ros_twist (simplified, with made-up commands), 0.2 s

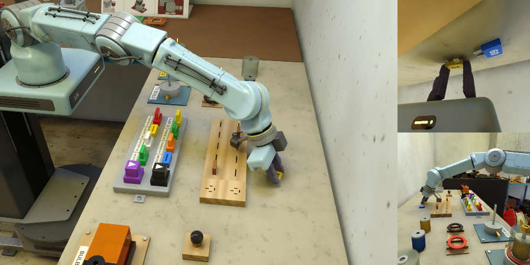R 808 -318 20, 47 -16 -87, 31 95 0, 27. Camera 709 -975 620, -11 79 -61, 99 14 0

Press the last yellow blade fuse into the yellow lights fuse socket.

twist: {linear: {x: -0.070, y: 0.111, z: 0.105}, angular: {x: 0.05, y: 0.04, z: -0.31}}
gripper: {position: 0.000}
